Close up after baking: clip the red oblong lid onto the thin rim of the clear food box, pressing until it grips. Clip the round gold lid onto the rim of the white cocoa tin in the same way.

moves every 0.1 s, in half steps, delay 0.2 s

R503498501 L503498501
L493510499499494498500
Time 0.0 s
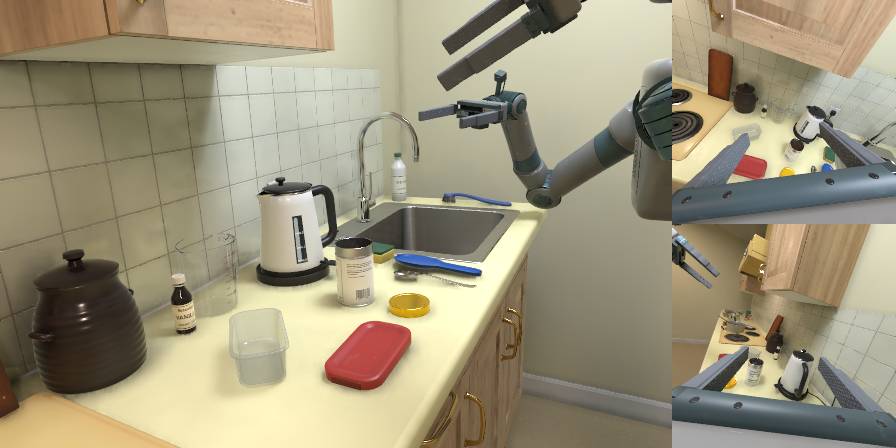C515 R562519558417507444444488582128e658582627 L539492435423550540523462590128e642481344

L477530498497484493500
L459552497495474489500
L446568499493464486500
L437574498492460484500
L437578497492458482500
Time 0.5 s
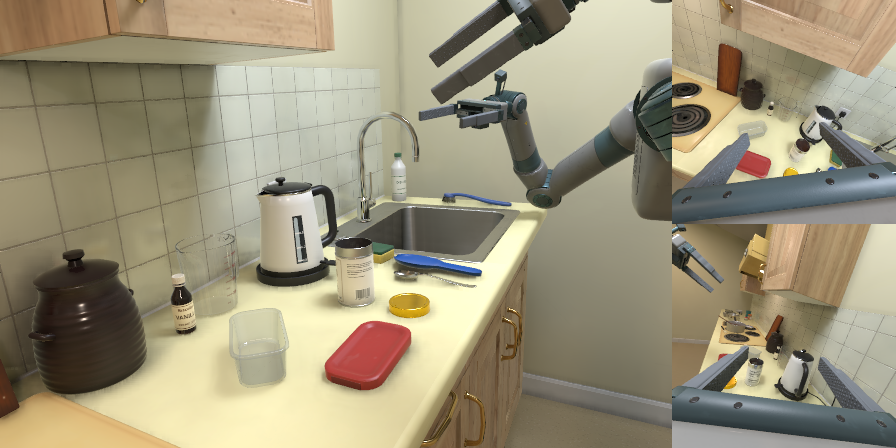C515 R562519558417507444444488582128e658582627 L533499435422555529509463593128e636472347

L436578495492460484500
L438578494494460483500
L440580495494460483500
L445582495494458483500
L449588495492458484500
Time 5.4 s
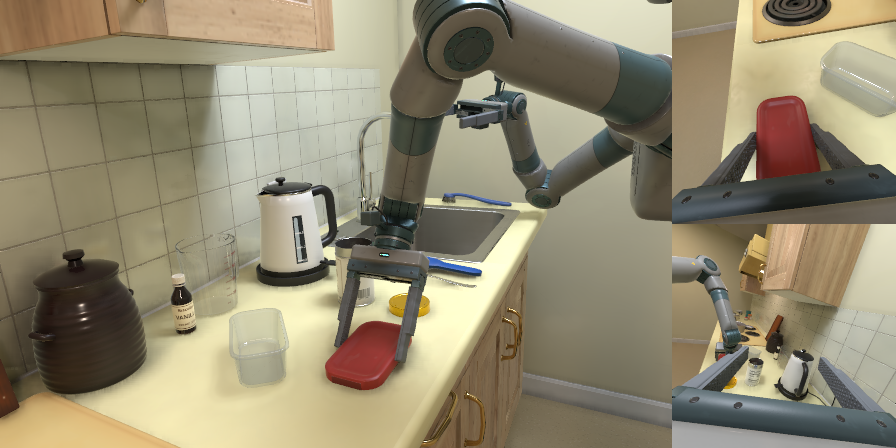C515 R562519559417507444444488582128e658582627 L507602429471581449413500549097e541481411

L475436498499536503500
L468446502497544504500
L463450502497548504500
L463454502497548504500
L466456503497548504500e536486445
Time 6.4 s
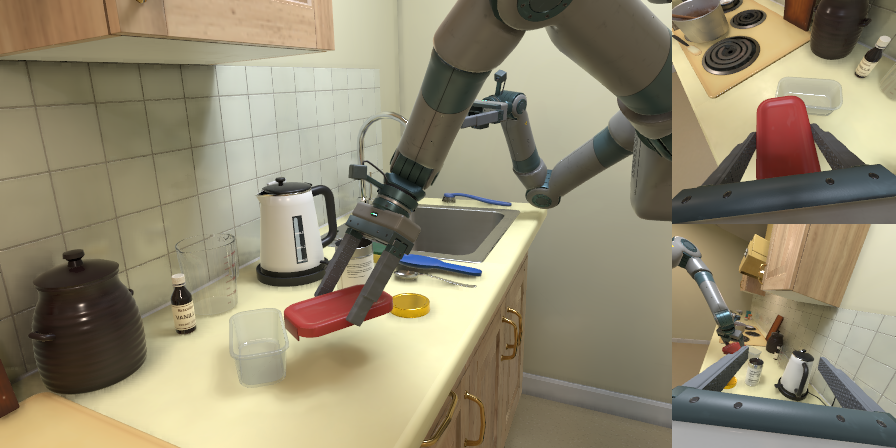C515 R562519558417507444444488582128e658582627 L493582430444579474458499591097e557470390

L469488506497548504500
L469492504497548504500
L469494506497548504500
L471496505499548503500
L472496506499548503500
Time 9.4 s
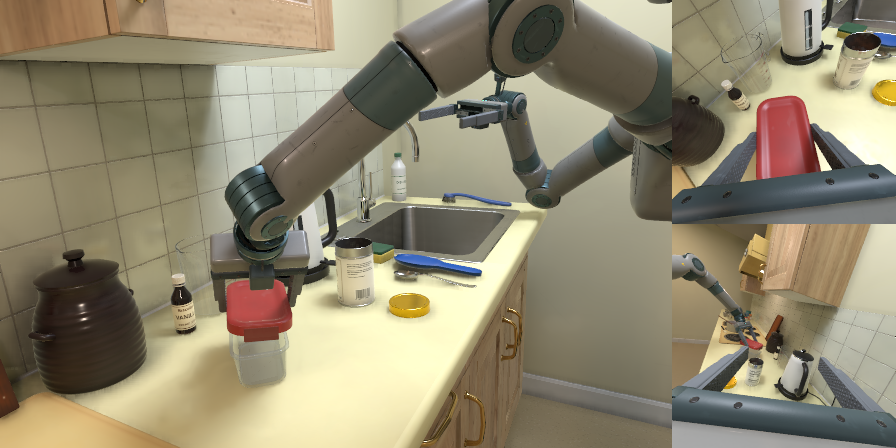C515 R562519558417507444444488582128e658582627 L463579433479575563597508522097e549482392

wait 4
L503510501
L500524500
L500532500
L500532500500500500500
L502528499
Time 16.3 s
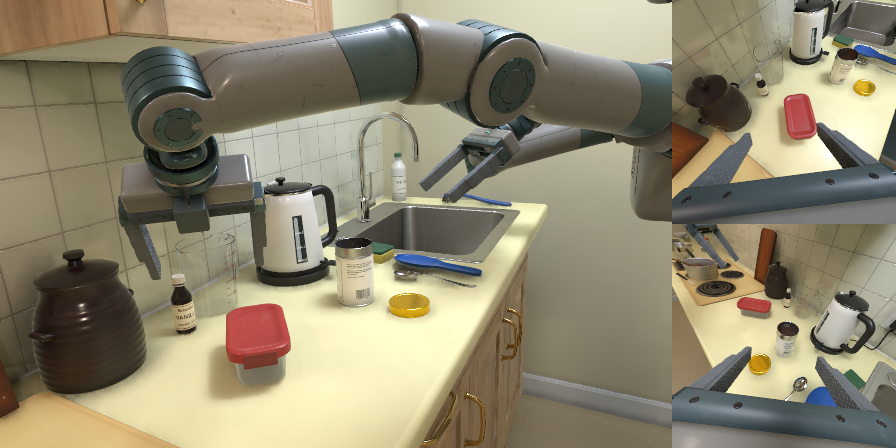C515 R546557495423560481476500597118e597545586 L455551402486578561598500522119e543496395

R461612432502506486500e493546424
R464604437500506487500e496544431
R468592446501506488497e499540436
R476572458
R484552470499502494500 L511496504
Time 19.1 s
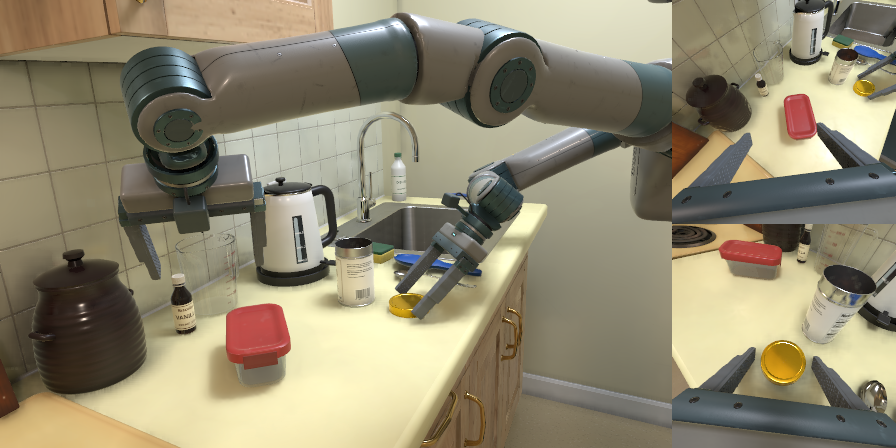C515 R529602475431571489484499599092e598562564 L455551402486578561598500522119e543496395

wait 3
R503468501
R501436502
R497398504499496498500
R494380505
R490368507499494498500
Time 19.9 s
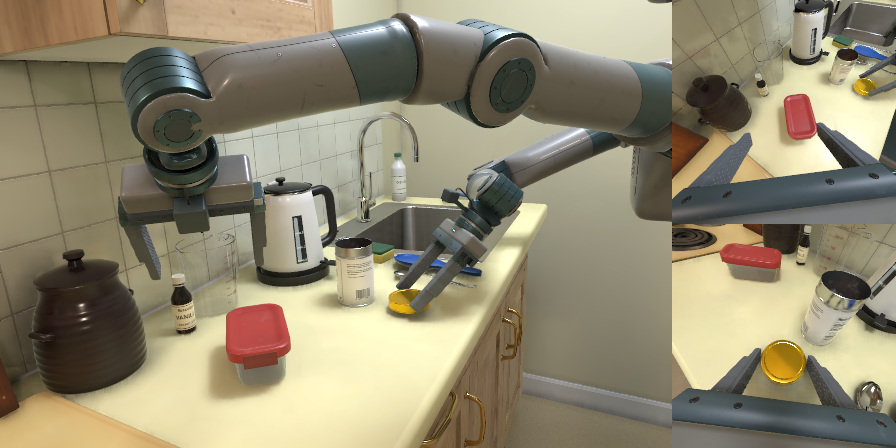C515 R529596475431571489484500599084e596558565 L455551402486578561598500522119e543496395

R485368509502492499500
R470374516501486497500
R453386527502478495500
R432414539503468492500
R418442547503462492500
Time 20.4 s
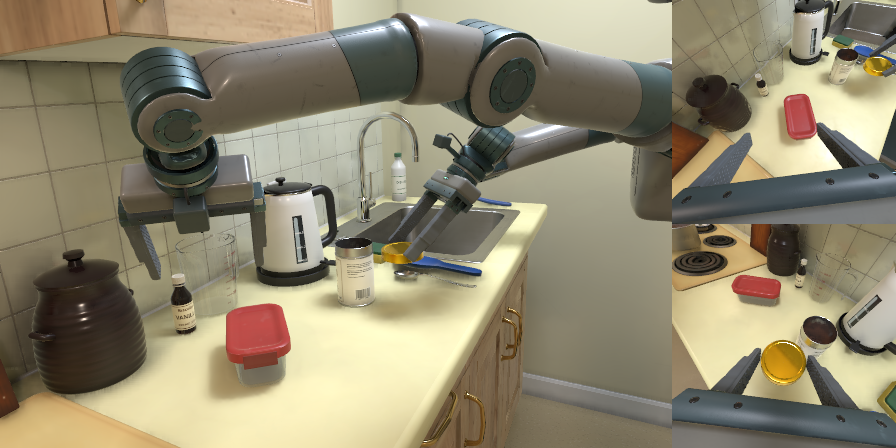C515 R524570477433573485477499597084e591542567 L455551402486578561598500522119e543496395

R415472549503462492500
R422490545501466493500
R439500535502472495500
R455504528503478496500
R475502516
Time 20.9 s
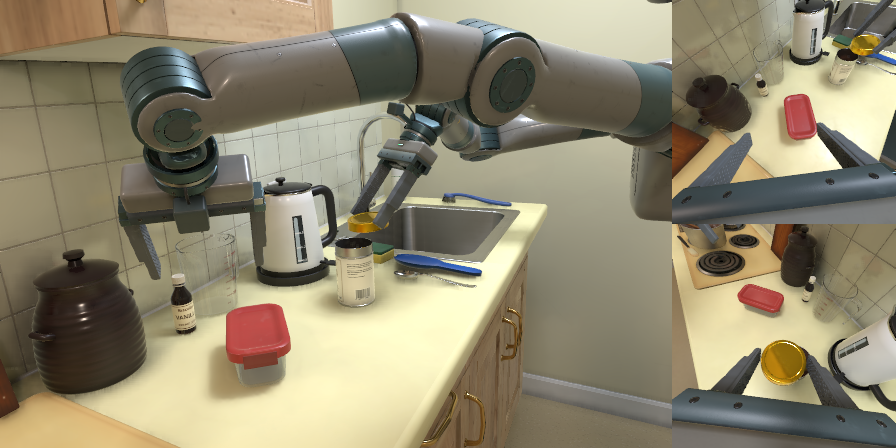C515 R507561486444578471453500588084e591533574 L455551402486578561598500522119e543496395

R489498510500494500500
hold
hold
hold
hold
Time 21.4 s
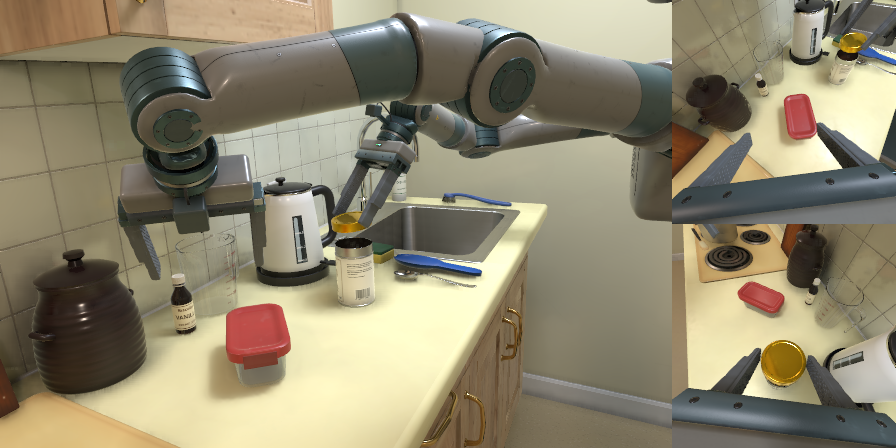C515 R502562489448579467446500584084e591532574 L455551402486578561598500522119e543496395

R503512501
R503526501
R503536501
R503534501
R504530500
R504526500
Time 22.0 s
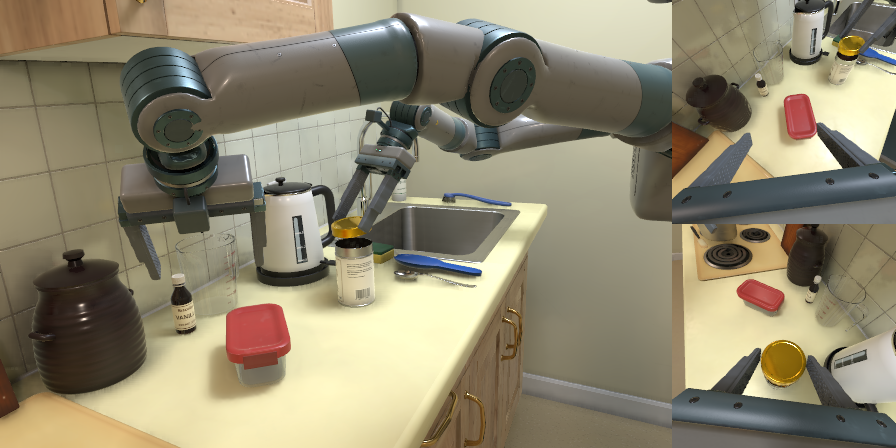C515 R502567489448579467446500584084e592535574 L455551402486578561598500522119e543496395

R504518500
R505510502
R508502503
R509498505
R509500505496500506500
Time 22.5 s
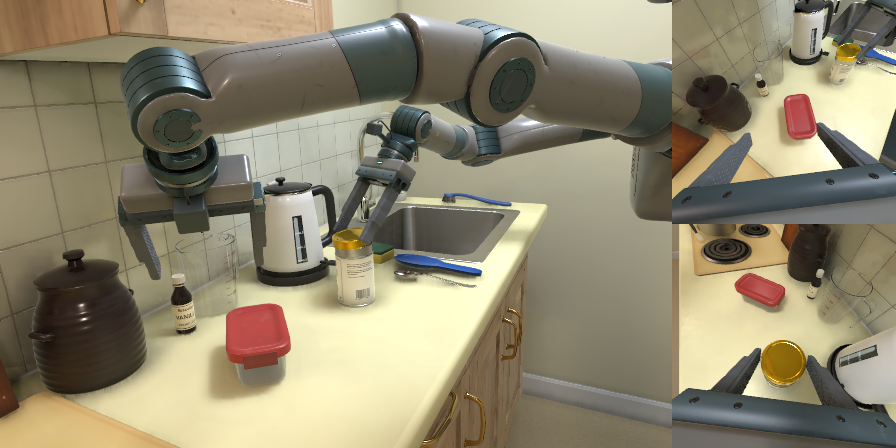C515 R502571489448579467446500584084e592538575 L455551402486578561598500522119e543496395

R506502504493500510500
R505508502492500515500
R504510503492500515500
R504510500492500511500
hold
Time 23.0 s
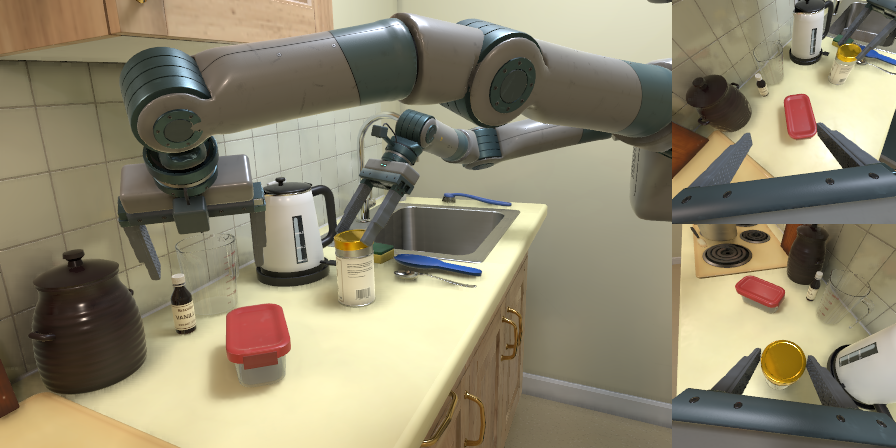C515 R503572490443574465446499584084e594543579 L455551402486578561598500522119e543496395

hold
R503498501
hold
hold
R503508501
R504518500
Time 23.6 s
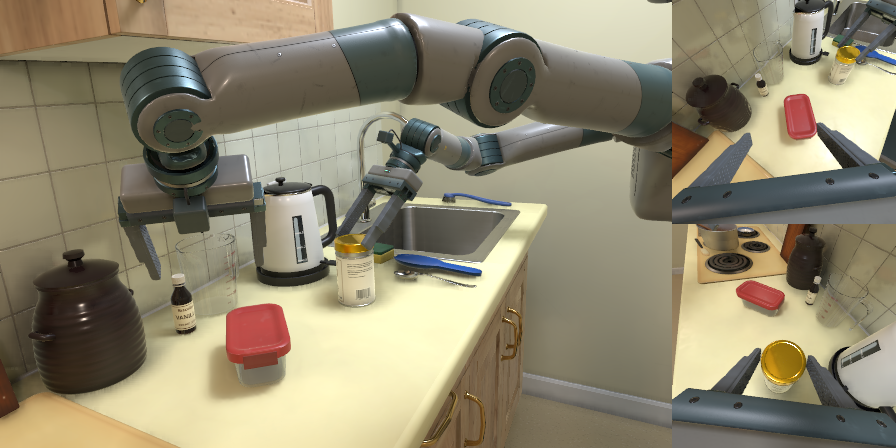C515 R503573490441571462446500584084e595545580 L455551402486578561598500522119e543496395

R504524500
R504522500
R504524503502500499500
R503520501
R503508501
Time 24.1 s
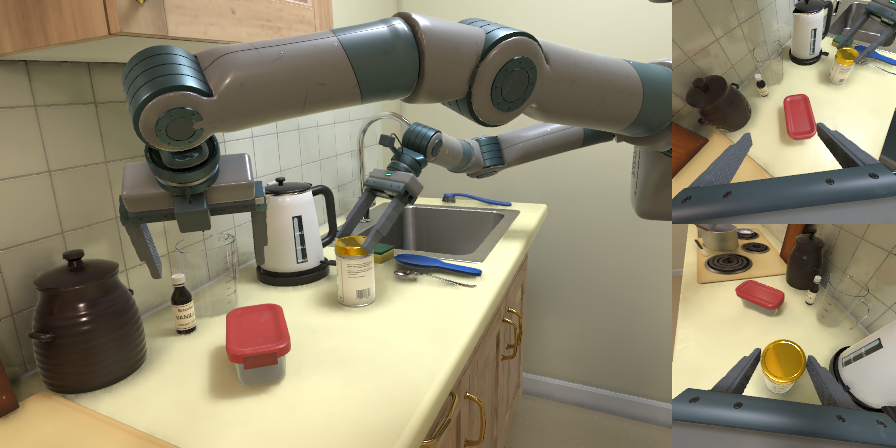C515 R503575489439570462447500585084e596547580 L456551402486578561598500522119e543496395

R503498501
R503488501
R503482501
R504480500
hold
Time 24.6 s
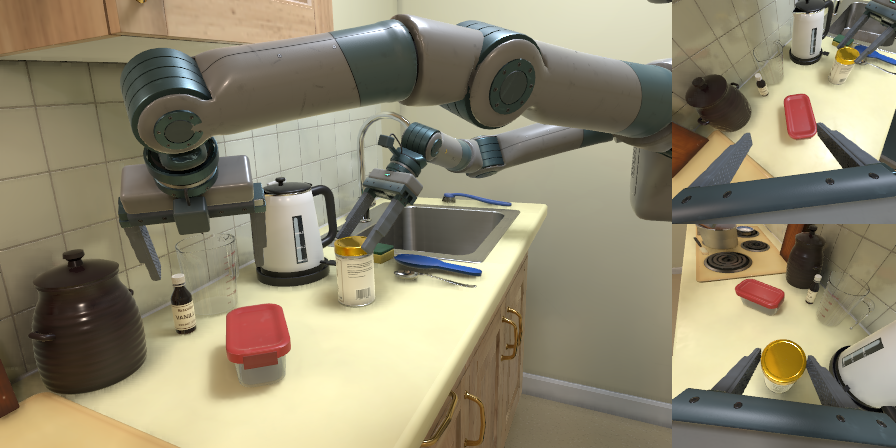C515 R503575489441571463447500585084e595546580 L455552402486578561598499522119e543496395

hold
R504494503
hold
hold
hold
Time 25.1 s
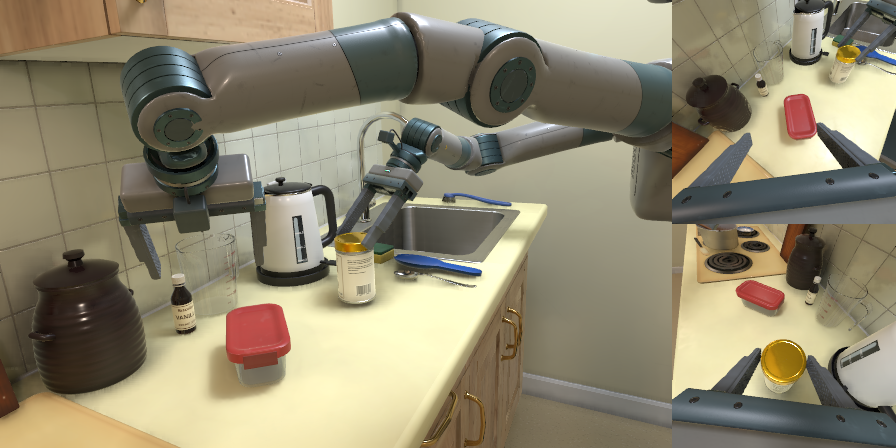C515 R503573490440571463447499585084e595545580 L455551402486578561598500522119e543496395

R504496500
R504500500
R504508500
R503514501
R503512501
R503506501500500500523
hold
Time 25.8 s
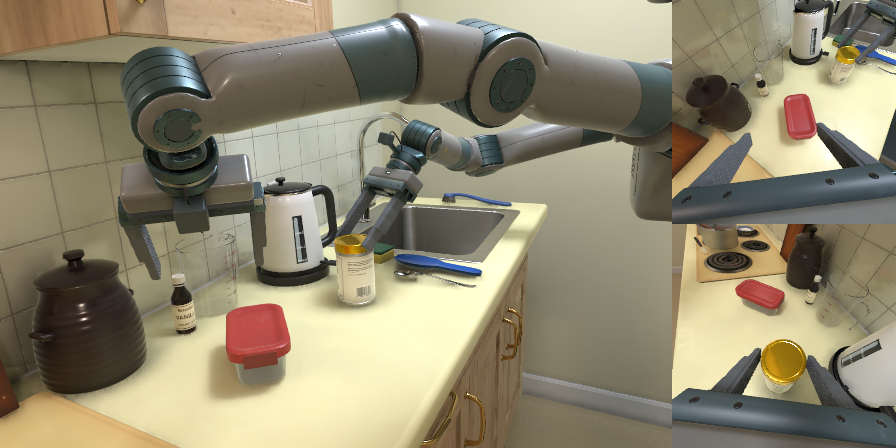C515 R503575489440571463447500585084e596546580 L455551402486578561598500522119e543496395

hold
hold
R506486504
R511460506
R521430512
R533406518
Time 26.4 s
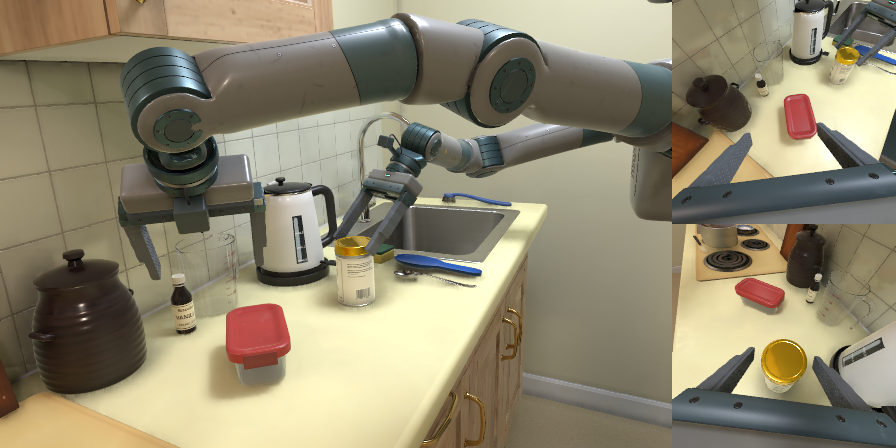C515 R503575490441571463447500585107e595545580 L455551402486578561598500522119e543496395

R540402523
R543408526
R542426524
R536442521
R527460516
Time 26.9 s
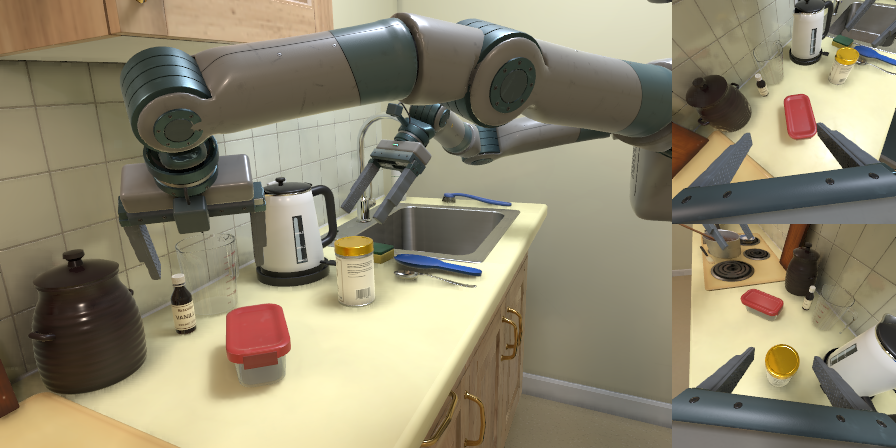C515 R510557494440571463447499585107e595536587 L455551402486578561598500522119e543496395

R516476510
hold
hold
hold
hold
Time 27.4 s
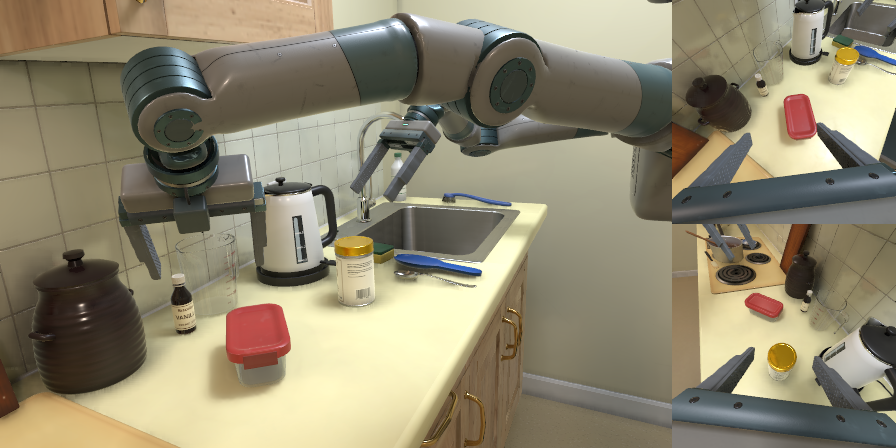C515 R514550496440571463447499585107e596533589 L455551402486578561598500522119e543496395

R504498500
hold
hold
hold
hold
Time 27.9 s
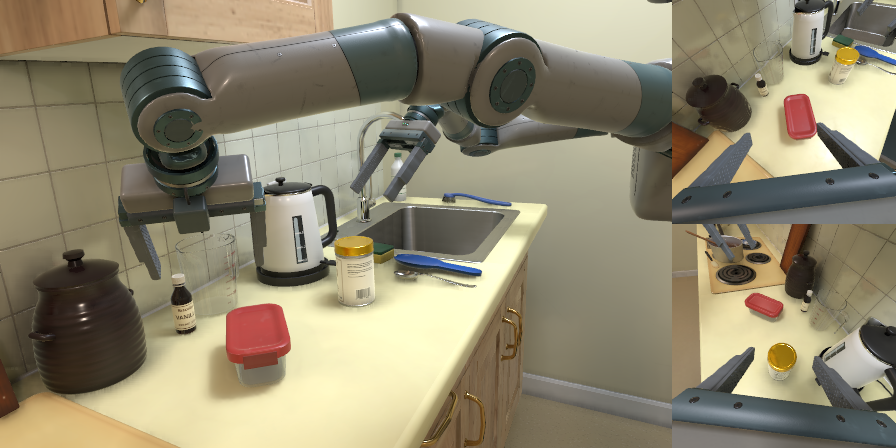C515 R514551496441571463447500585107e596533589 L455551402486578561598500522119e543496395

hold
hold
hold
hold
hold
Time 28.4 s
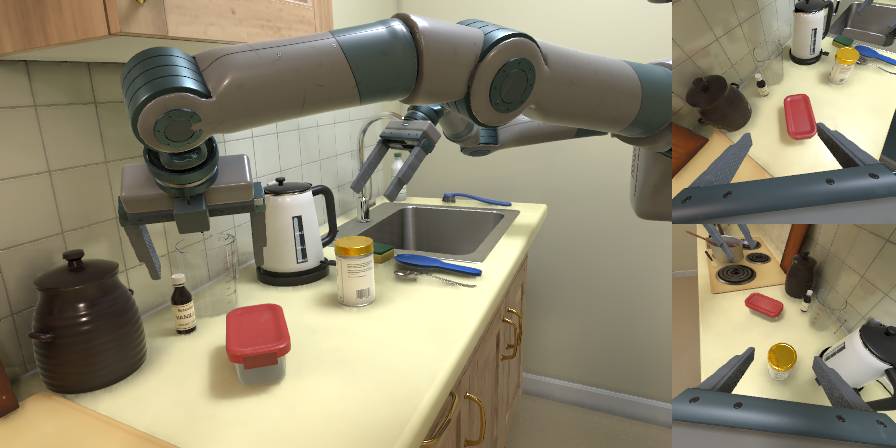C515 R514551496441571463447500585107e596533589 L455551402486578561598500522119e543496395

done
